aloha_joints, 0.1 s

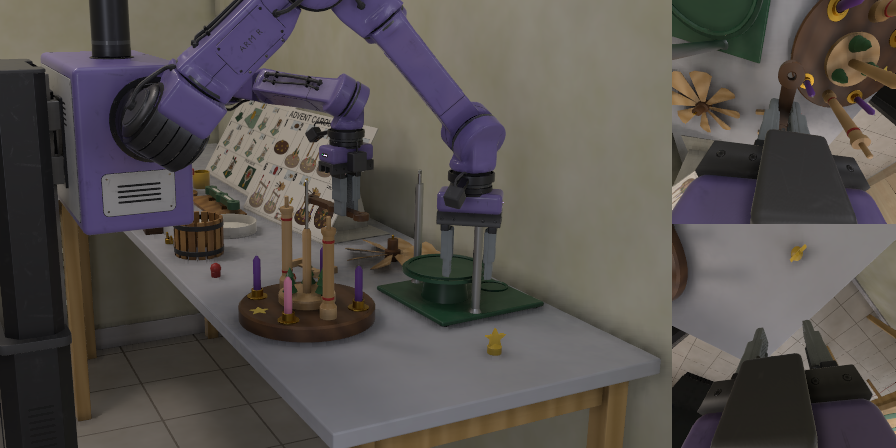R joints 145 17 -7 101 -1 -49 -44, 499 -360 171, 0 0 -100, 79 -62 0, 52. L joints 89 26 89 96 -57 -107 24, 487 42 178, 1 0 -100, -99 -16 -1, 17. Torso joints 754. Base. Camera -245 -1464 591, 41 87 -26, 90 -43 0
[1.557, 0.452, 1.550, 1.675, -0.995, -1.874, 0.413, 0.18, 2.524, 0.291, -0.117, 1.764, -0.024, -0.855, -0.762, 0.55, 0.754, 0.000, 0.000, 0.000]

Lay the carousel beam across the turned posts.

[1.629, 0.352, 1.565, 1.680, -0.899, -1.924, 0.507, 0.00, 2.514, 0.292, -0.116, 1.764, -0.028, -0.842, -0.765, 0.55, 0.760, 0.000, 0.000, 0.000]
